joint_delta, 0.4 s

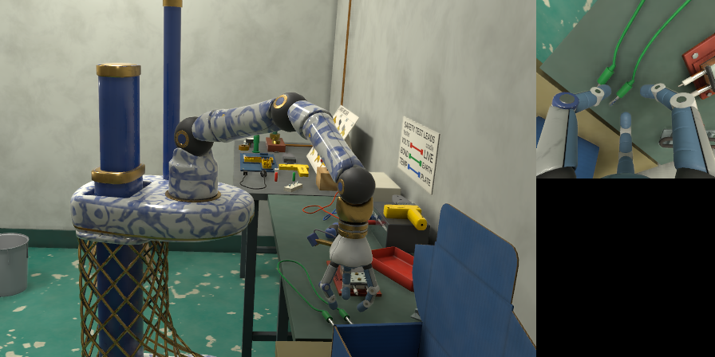R joints 23 67 -41 60 42 67 -96, 522 -398 41, 1 1 -100, 81 58 2, 48, tips 0 -32 147, 27 16 146, -28 16 147. Torso joints 527. Base. Camera 518 -1493 573, -16 96 -25, 98 17 5

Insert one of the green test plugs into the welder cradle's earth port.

R492496504525502481494491t500505500i496498500m504497500 B500500500
